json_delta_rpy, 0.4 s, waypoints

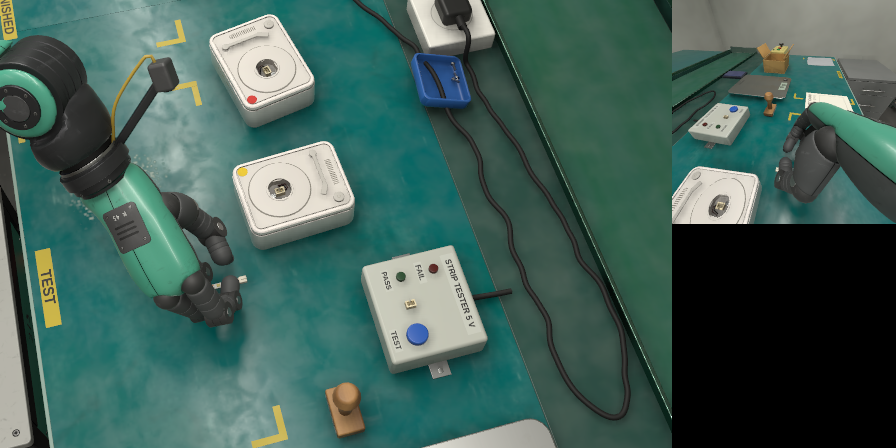R 572 -272 800, 50 2 -86, -7 -100 -6, 2, tips 24 42 133, 27 75 135, 9 54 93. Camera 549 -668 1656, 15 44 -89, 96 -27 3

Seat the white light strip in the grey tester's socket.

{"arm": {"position": {"x": -27.9, "y": 3.6, "z": -1.4}, "rotation": {"roll": 0.0, "pitch": 0.0, "yaw": -0.5}, "thumb": {"thumb_x": -0.1, "thumb_y": 0.1, "thumb_z": 0.1}, "index": {"index_x": -0.1, "index_y": 0.2, "index_z": 0.1}, "middle": {"middle_x": 0.0, "middle_y": 0.0, "middle_z": 0.1}}}
